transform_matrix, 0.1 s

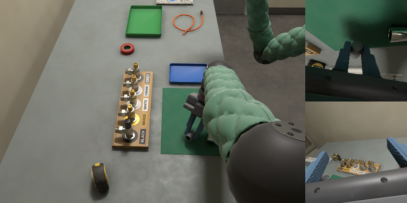R 481 -536 375, 94 34 -7, 33 -93 -14, 110. L 585 -129 38, 40 39 -83, -70 72 0, 21. Camera 757 301 753, -7 -63 -77, -99 14 -2
right matrix: 0.115 0.329 0.937 0.481 -0.109 -0.934 0.341 -0.536 0.987 -0.141 -0.071 0.375; gripper: 0.110
left matrix: -0.592 -0.698 0.402 0.585 -0.579 0.716 0.391 -0.129 -0.561 -0.001 -0.828 0.038; gripper: 0.021

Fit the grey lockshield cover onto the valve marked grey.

right matrix: 0.114 0.329 0.937 0.480 -0.108 -0.934 0.341 -0.536 0.988 -0.140 -0.071 0.375
left matrix: -0.592 -0.698 0.402 0.585 -0.578 0.716 0.391 -0.127 -0.561 -0.001 -0.828 0.059; gripper: 0.000
